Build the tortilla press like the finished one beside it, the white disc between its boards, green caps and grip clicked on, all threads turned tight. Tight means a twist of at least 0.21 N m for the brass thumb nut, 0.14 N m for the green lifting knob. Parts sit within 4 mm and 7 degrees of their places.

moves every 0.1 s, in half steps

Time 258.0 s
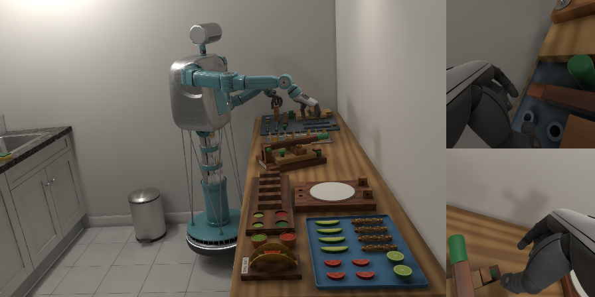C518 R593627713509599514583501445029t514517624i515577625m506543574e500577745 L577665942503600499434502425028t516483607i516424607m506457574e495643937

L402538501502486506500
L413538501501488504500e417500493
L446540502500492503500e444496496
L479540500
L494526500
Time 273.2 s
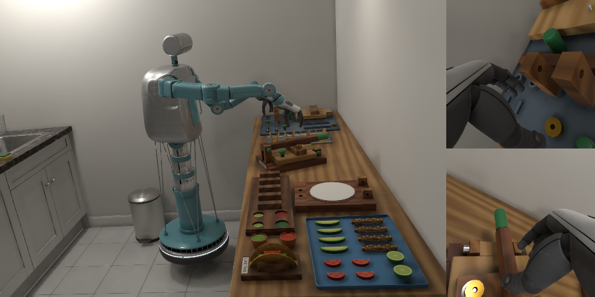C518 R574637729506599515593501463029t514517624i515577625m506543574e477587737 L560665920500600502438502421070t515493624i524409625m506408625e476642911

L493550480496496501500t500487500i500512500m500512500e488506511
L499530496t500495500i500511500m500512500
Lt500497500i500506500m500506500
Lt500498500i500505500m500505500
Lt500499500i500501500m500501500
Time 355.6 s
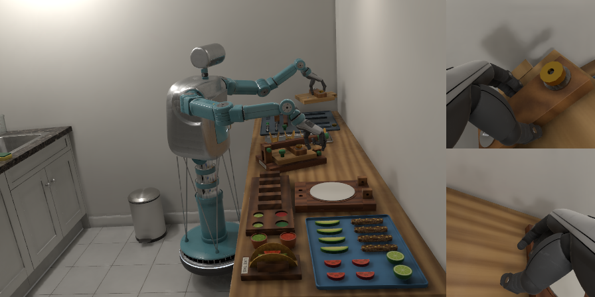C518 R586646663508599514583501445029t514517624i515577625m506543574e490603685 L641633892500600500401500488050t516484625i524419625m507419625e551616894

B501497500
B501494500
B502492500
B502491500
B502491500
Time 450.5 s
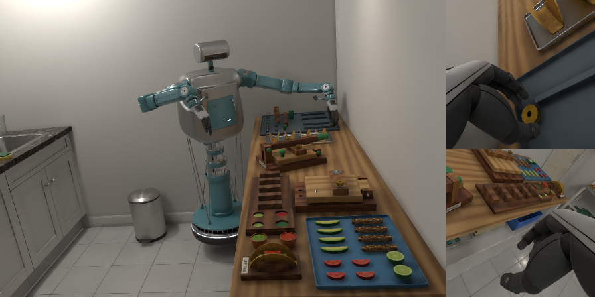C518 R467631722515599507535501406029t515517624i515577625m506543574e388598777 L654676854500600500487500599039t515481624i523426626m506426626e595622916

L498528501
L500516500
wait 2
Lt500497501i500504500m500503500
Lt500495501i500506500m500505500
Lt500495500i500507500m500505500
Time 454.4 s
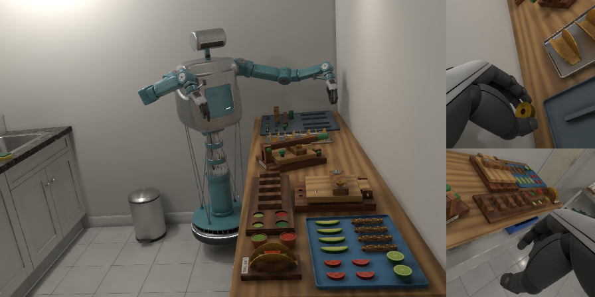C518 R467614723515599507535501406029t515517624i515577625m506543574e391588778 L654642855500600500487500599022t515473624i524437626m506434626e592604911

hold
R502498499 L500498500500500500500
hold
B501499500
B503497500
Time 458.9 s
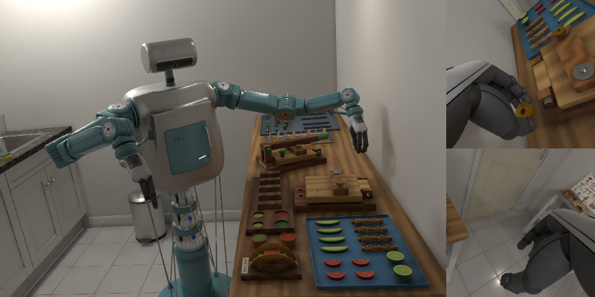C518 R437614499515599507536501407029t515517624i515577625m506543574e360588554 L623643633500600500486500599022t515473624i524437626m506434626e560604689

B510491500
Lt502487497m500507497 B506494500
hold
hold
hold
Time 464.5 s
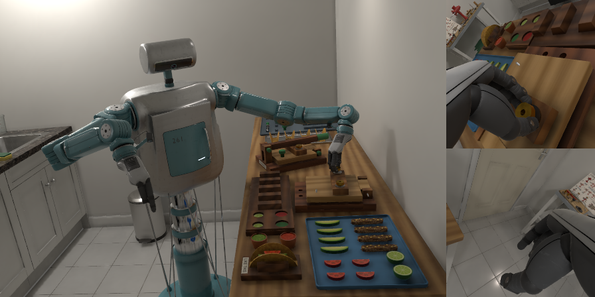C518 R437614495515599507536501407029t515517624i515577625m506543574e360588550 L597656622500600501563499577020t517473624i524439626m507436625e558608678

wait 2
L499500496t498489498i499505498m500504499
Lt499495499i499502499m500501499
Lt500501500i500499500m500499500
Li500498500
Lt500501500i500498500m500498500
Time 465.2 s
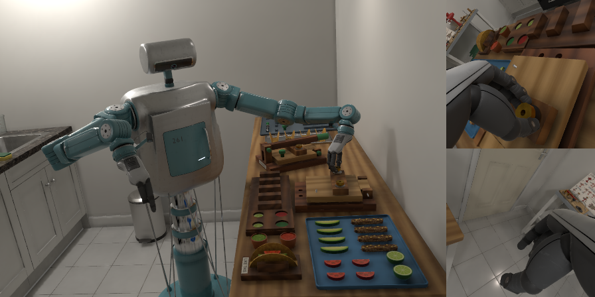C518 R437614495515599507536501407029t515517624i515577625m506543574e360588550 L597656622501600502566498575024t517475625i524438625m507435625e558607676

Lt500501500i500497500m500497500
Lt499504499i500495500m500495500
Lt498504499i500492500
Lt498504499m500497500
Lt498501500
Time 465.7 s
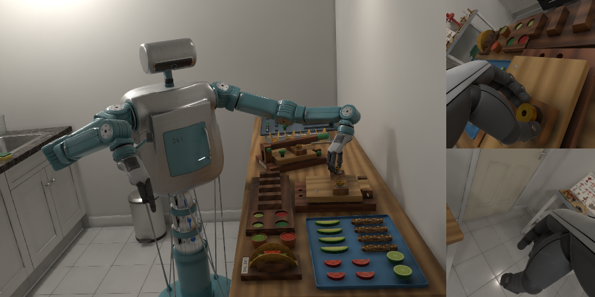C518 R437614495515599507536501407029t515517624i515577625m506543574e360588550 L597656621501600502566498575035t516480624i524430625m507430625e558607676

L500500500500498500500t499498500
L503500500500466500500
L504500499500428500500
L504500502500402500500t500499501
L503498500497392500500
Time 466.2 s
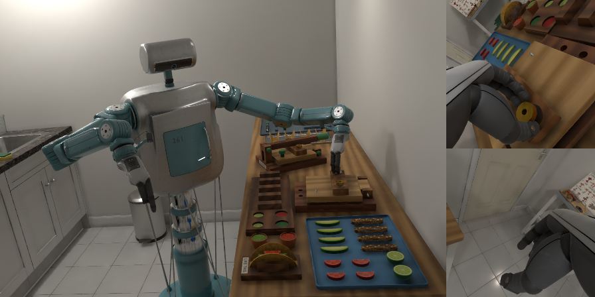C518 R437614495515599507536501407029t515517624i515577625m506543574e360588550 L597656621500600503527497596034t515478624i524429625m507429625e556614690

L502498499497386500500e468546573
L502498499498382501500e454568530
L504500502498378501500e457566503
L507500505500378500500
L504500505500378500500
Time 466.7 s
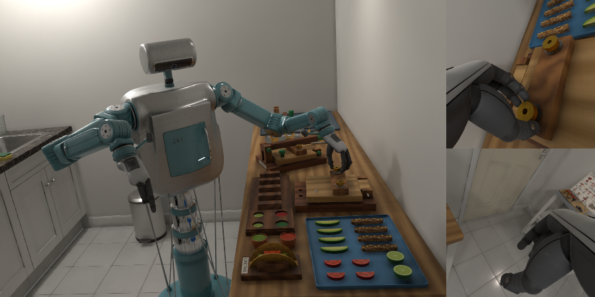C518 R437614495515599507536501407029t515517624i515577625m506543574e360588550 L598656622498600501428498570034t515478625i524429625m507429625e547627699

L501500504500378500500
L498500504502378499500
L497500503502378499500
L496500501503396500500
L497500500503442500500t500499499
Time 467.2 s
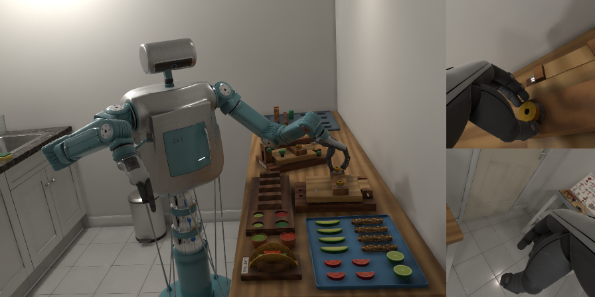C518 R437614495515599507536501407029t515517624i515577625m506543574e360588550 L598655623499600498404498471034t515478625i524429625m507429625e542633677

hold
L498500501
hold
Lt500501500i500504500m500503500
Li500505500m500504500
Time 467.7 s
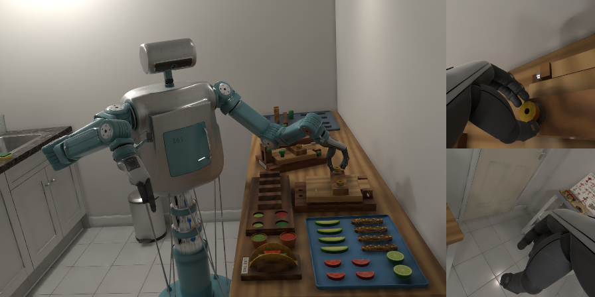C518 R437614495515599507536501407029t515517624i515577625m506543574e360588550 L598655623499600499407499463033t515478624i524429625m507430625e542632675

Li500505500
Li500505500m500504500
Li500505500m500504500
Li500505500m500504500
Li500505500m500504500
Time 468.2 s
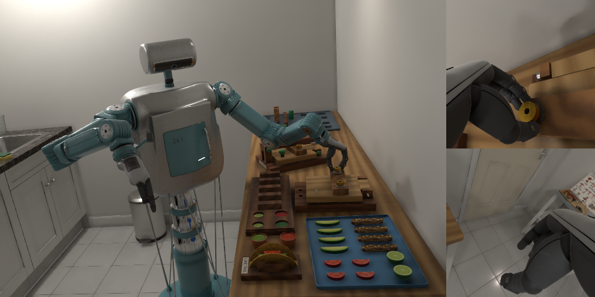C518 R437614495515599507536501407029t515517624i515577625m506543574e360588550 L598655623499600499407499463027t515479624i524437626m507436625e542632675

Li500501500m500504501
Lm500504500
Li500499499m500505500
Lm500505500
Lt500498500i500502500m500501500
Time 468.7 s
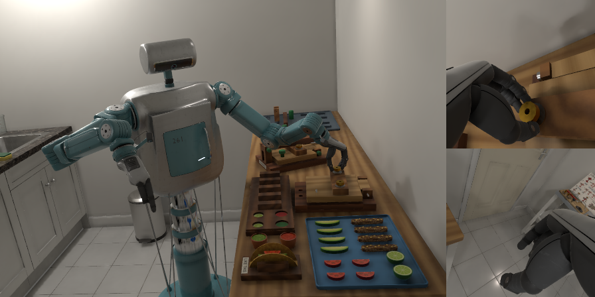C518 R437614495515599507536501407029t515517624i515577625m506543574e360588550 L598655623499600499407499463024t515479624i524437625m507441626e542632675

Lt500494500i499504500m499501499
Lt501490499i499506499m499503498
hold
Lt501491498i499507498m500505498
L502500499500518500500m500505498
L503502497500562500500
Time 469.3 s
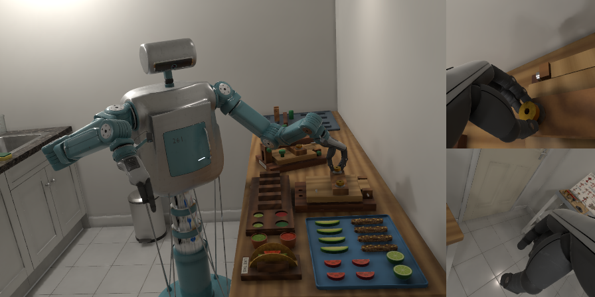C518 R437614495515599507536501407029t515517624i515577625m506543574e360588550 L598655623499600499405499468020t515476624i524439626m506442625e542632676

L502502496500602500500
L500500494500620500500
L499500493498622501500t501489498i499507498m500505498
L496500493498620501500t500488498i499508498
L496500495498620501500
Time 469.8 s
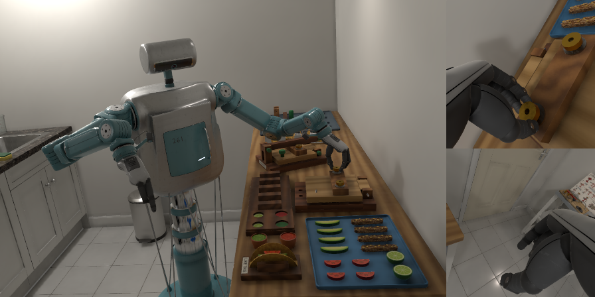C518 R437614495515599507536501407029t515517624i515577625m506543574e360588550 L598655622499600501424498564020t515476624i524439626m506442625e547628698

L496500495500618500500
L496502495500616500500
L496502498498616501500
L494502500498614501500
L494502500500608500500
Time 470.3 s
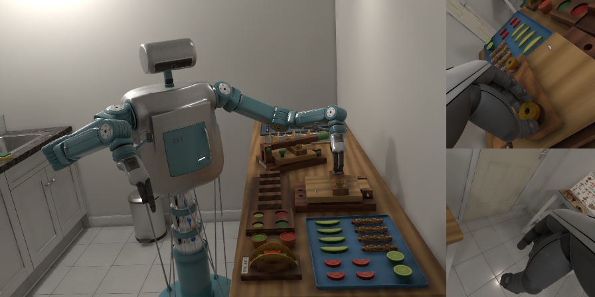C518 R437614495515599507536501407029t515517624i515577625m506543574e360588550 L597656621500600501519499598020t515475624i524439626m506442625e554618690

L494502500502602499500
L496500501500574500500
L497500503500534500500
hold
hold
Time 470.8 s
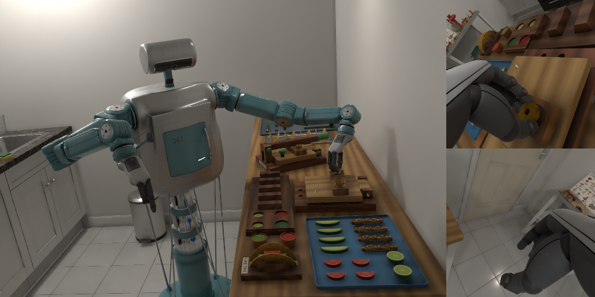C518 R437614495515599507536501407029t515517624i515577625m506543574e360588550 L597655621500600501566499575020t514476624i524439626m506442625e557608675

hold
Lt502492498i499505498m500503498
Lt500498500i500501500m500501500
Lt500501500i500499500m500499500
Lt500501500i500498500m500499500
Lt500502500i500498500m500498500
Lt500503500i500498500m500497500
Lt500506500i500492500m500490500
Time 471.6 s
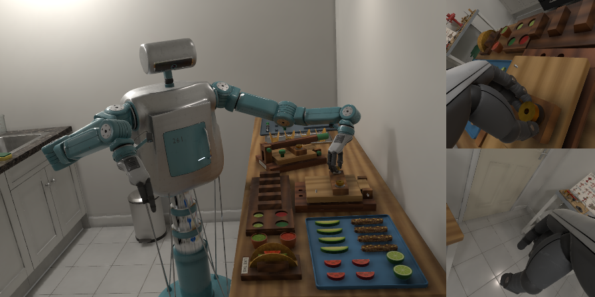C518 R437614495515599507536501407029t515517624i515577625m506543574e360588550 L597656621500600501566499576027t514479625i525436626m506438626e557608675

Lt501503500i499492500m500487500
Lt501500500m500491500
Lt501497500
L500500500500490500500t501497500
L503500500500454500500m500501500
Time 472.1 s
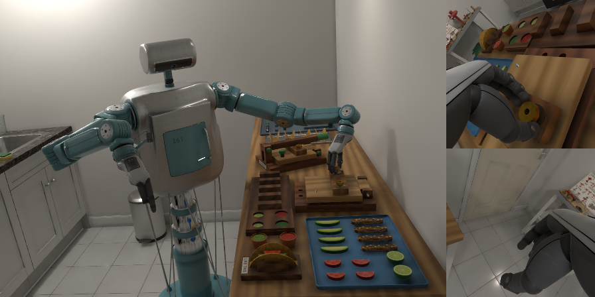C518 R437614495515599507536501407029t515517624i515577625m506543574e360588550 L597656621500600502560499580036t515479625i524428626m507428626e557609676

L504502502500420500500i500500499
L501500504500400500500t500499500
L501500504500390500500
L498500501498386501500e465548566
L497498500497386500500e460554533
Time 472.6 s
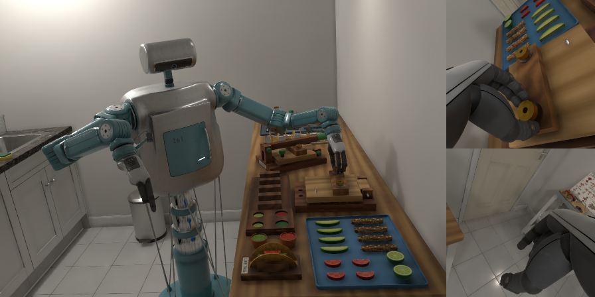C518 R437614495515599507536501407029t515517624i515577625m506543574e360588550 L597656622499600502470498595034t515478625i524428625m506429626e551622698

L500500500497384500500
L500500500498380501500
L500500500500378500500
L502500499500378500500
L502498499500378500500
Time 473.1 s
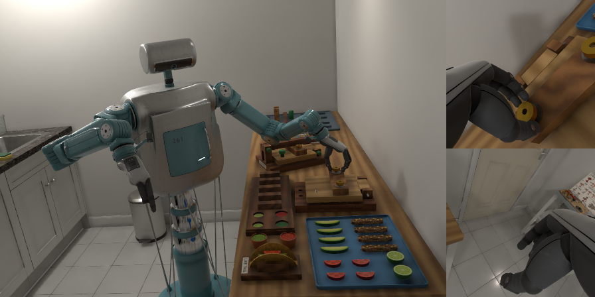C518 R437614495515599507536501407029t515517624i515577625m506543574e360588550 L597656622498600499401498517034t515478625i524428625m506429626e544632691

L500500500503378500500
L499500498503404500500
L497498497502452499500
hold
hold
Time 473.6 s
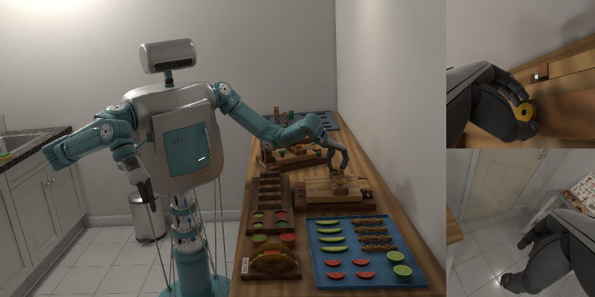C518 R437614495515599507536501407029t515517624i515577625m506543574e360588550 L597656622499600498407499463034t515478625i524428625m506429626e541633673

hold
Lt500494500i500504500m500505500
hold
Li500504500m500506500
Lt500500499i500504501m500506500
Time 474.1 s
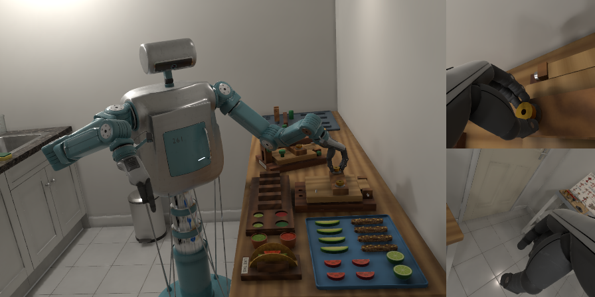C518 R437614495515599507536501407029t515517624i515577625m506543574e360588550 L597656622499600499407499463026t515475625i524432625m506434626e541633673

Li500504500m500506499
Li500505500m500501500
Li500506499
Lt500500501i500505500
Li500502500
Lt500496500m500503499
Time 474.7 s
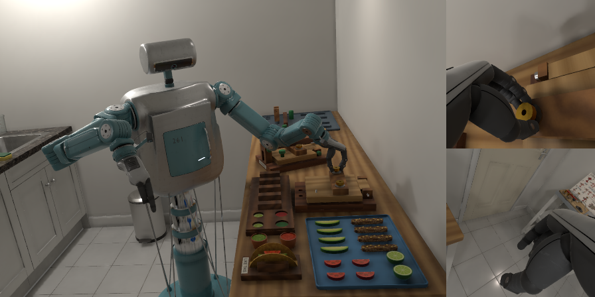C518 R437614495515599507536501407029t515517624i515577625m506543574e360588550 L597656622499600499407499463025t515477625i524438626m507436626e541633673

Lt501492498i499503499m500505498
Lt501489497i499504498m500506497
L500502500500526500500i499505498
L500500500500572500500t500491498i499506498m499506498
L500500500500608500500i500505499
L500500500500620500500t499490498
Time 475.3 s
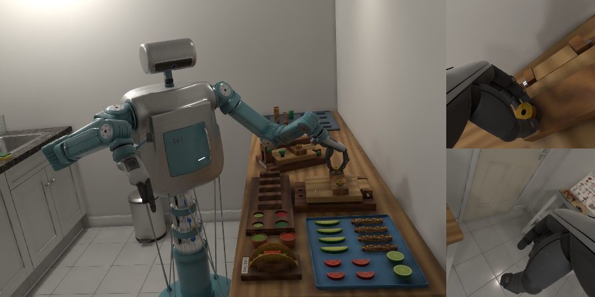C518 R437614495515599507536501407029t515517624i515577625m506543574e360588550 L597656622499600500400499508021t516475624i524439625m506438625e542634685

L500500500500622500500t499489498i499506499m500506499
L500500500500622500500t499488497m500507498
L500500503498620501500i499506498
L501500502498618501500
L503500503498616501500
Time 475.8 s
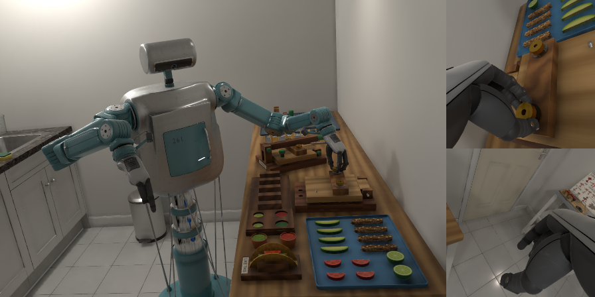C518 R437614495515599507536501407029t515517624i515577625m506543574e360588550 L597656621499600502462498592021t516475624i524439625m506438626e549624700

L503500503500618500500
L501500502500616500500
L500500500498606501500
L500500500498596501500
L500500500500564500500
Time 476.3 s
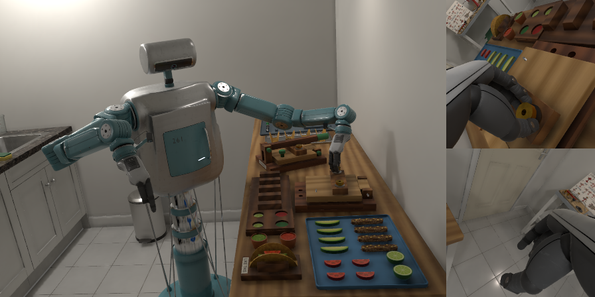C518 R437614495515599507536501407029t515517624i515577625m506543574e360588550 L597656622500600501556499583021t516475624i524439625m506438625e557612680

hold
L499500498503506500500t498489498i499505499m500505498
Lt497490498i499504499
Lt497491498
hold
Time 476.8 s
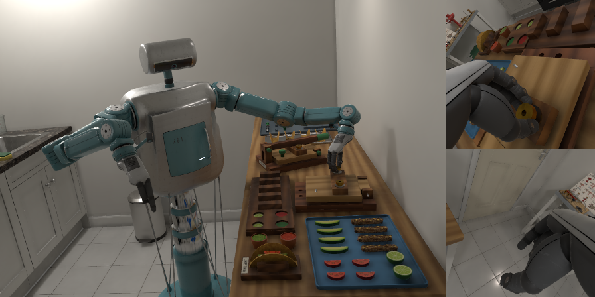C518 R437614495515599507536501407029t515517624i515577625m506543574e360588550 L597656622500600501566499575021t515475624i524440625m506438625e557609675

Lt499489498
Lt499493499i500502499m500503499
Lt500499500i500501500m500501500
Lt500501500i500499500m500499500
Lt500501500i500498500m500498500
Lt500502500i500497500m500497500
Lt500502500i500497500m500497500
Lt500505500i500491500m500492500
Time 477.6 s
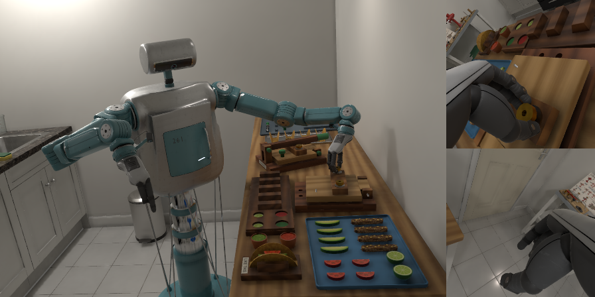C518 R437614495515599507536501407029t515517624i515577625m506543574e360588550 L597656622500600502566499575028t515479625i524436625m506435626e557609675

Lt500504500
Lt500501500
Lt500497500
L502500499500486500500
L503500500500448500500
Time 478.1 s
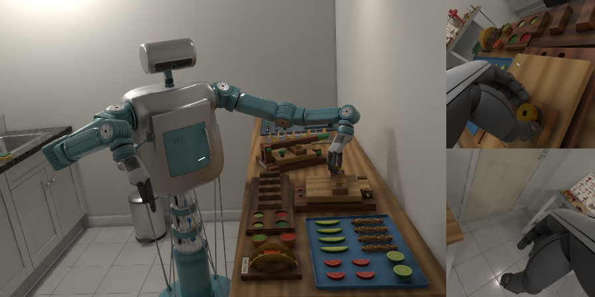C518 R437614495515599507536501407029t515517624i515577625m506543574e360588550 L597656621500600502559498581035t515479625i524429625m506428626e557609676

L504500502500416500500
L504500502500400500500
L504498499500390500500e470546585
L503498497497386500500
L503498500497384500500
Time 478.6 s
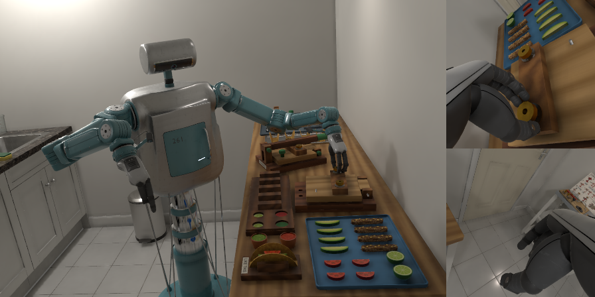C518 R437614495515599507536501407029t515517624i515577625m506543574e360588550 L598656622499600502468498595035t515478625i524429625m506428626e551622698

L503498503498384501500e474534512
L501500502498382501500
L501502502500378500500
L501500504500376500500
L500498506500378500500
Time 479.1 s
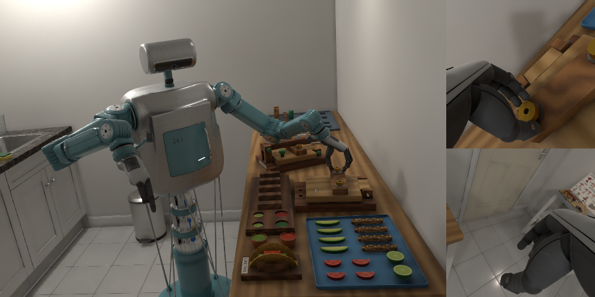C518 R437614495515599507536501407029t515517624i515577625m506543574e360588550 L599656623498600499401498514035t515478625i524429625m506428626e545631691

L498500504502378499500
L496500501503408500500
L496500498503456500500t500498499
hold
Lt500499500
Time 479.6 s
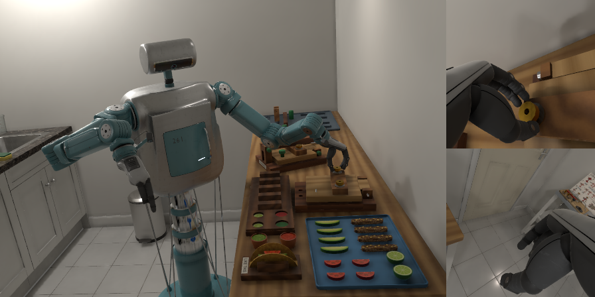C518 R437614495515599507536501407029t515517624i515577625m506543574e360588550 L598656623499600499407499462034t515478624i524429625m506428626e542632675

Lt500501500m500501500
Li500505500m500506500
hold
Li500505500m500506500
Li500505500m500506500
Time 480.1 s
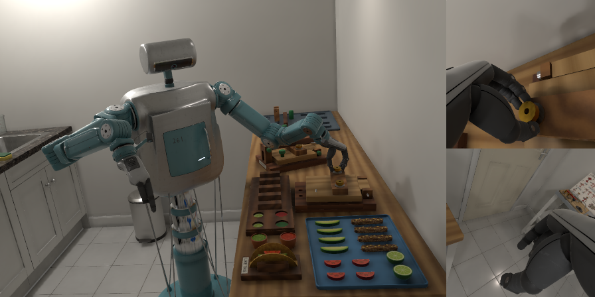C518 R437614495515599507536501407029t515517624i515577625m506543574e360588550 L598656623499600499407499463029t515479624i524434625m506435626e542632675

Li500505500m500506500
Li500505500m500506499
Lm500506499
Li499500500m500506500
Lt500498500i499502500m500501500
Lt500493499i499504499m500502499
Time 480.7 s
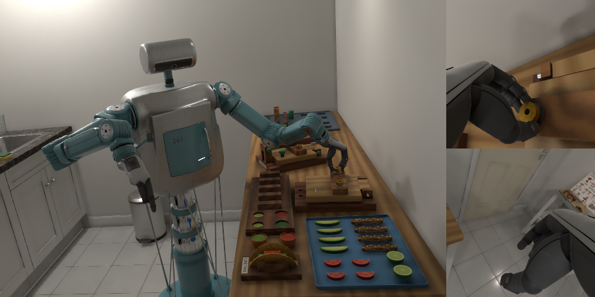C518 R437614495515599507536501407029t515517624i515577625m506543574e360588550 L598656624499600499407499463024t515479624i524437626m507442626e542632675

Lt501489498i499506498m500503497
L499500498t501488498i499507498m499505497
L500500497500530500500t501491498i499506498m499504498
L502500496500578500500t501493499i499505499m500503499
L502500496498612501500
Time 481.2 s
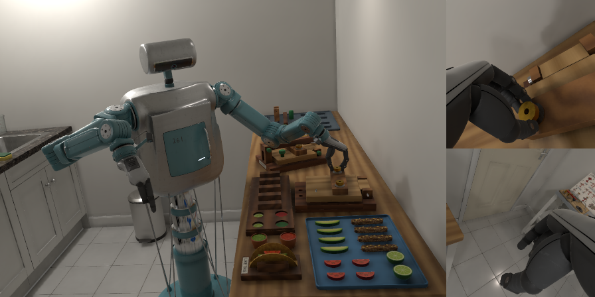C518 R437614495515599507536501407029t515517624i515577625m506543574e360588550 L599656623499600500400499499021t515476624i524438626m506442625e543633682

L500500494498622501500
L498500494500622500500i499506498
L496500493500620500500t500492498i499507498m499504498
L496500495498618501500t500490498m499505498
L496500495498618501500
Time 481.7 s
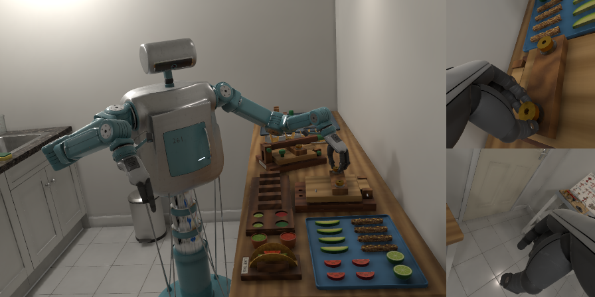C518 R437614495515599507536501407029t515517624i515577625m506543574e360588550 L598656622499600502454498589021t515476624i524438626m506442625e549625700

L496500498498616501500
L496500498498616501500t501490498
L494500500500612500500i499508497
L494500500500606500500
L494500500500596500500
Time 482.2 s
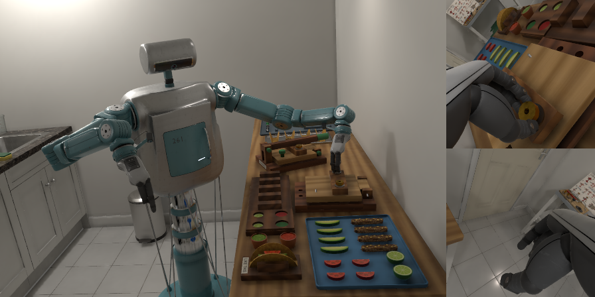C518 R437614495515599507536501407029t515517624i515577625m506543574e360588550 L597656621500600501550499586021t515476624i524438625m506442625e556614684

L496500501500562500500
L497500503502526499500
Lt500493499i499505499m500501499
Lt501492499m500502499
L501500502500498500500t501493499
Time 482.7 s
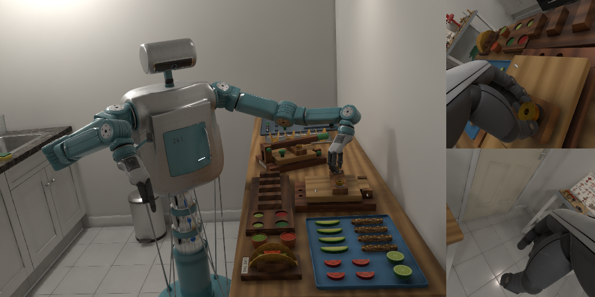C518 R437614495515599507536501407029t515517624i515577625m506543574e360588550 L597656621501600502566498575021t514476624i524438626m506442625e557608675

Lt501497499i500502499m500501499
Lt500501500i500500499m500501500
Li500499500m500499500
Lt500502500i500498500m500498500
Lt500503500i500498500m500498500
Lt500505500i500494500m500494500
Lt501503500i500493500m500487500
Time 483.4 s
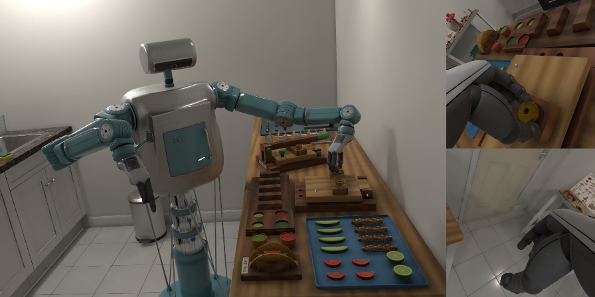C518 R437614495515599507536501407029t515517624i515577625m506543574e360588550 L597656621500600501566499575031t514481624i524433626m506437625e557608675

Lt501500500m500489500
Lt501497500m500494500
L500500500500496500500
L502500499500464500500
L503500500500428500500t500499500
